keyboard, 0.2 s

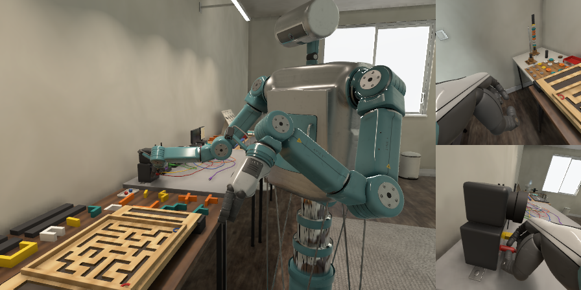R -320 400 1389, -46 82 34, 42 -14 90, 3, tips 14 34 105, 18 60 110, 6 45 63. L 7 246 537, -42 91 8, 19 0 98, 10, tips 17 -29 106, 17 -65 108, 7 -44 74. Base. Camera 436, 0 18 98, 100 0 0

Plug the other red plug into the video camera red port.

R> d6 r10 s1 z7 thumb 3 -4 1 index 0 5 -2 middle 0 -2 7 L> x1
